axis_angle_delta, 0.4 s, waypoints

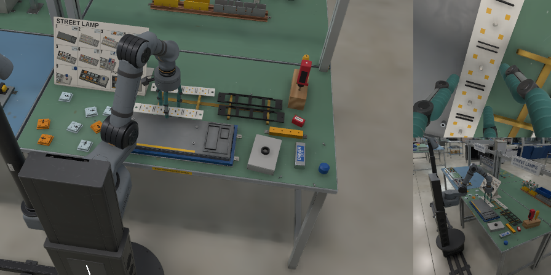R 514 -156 93, 1 0 -100, 49 87 1, 70. Base. Camera -782 -449 1453, 65 6 -76, 14 -99 3

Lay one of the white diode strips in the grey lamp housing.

position: -3.3 0.8 -2.6; rotation: 0.10 0.77 -0.63 1.2; gripper: 6.3
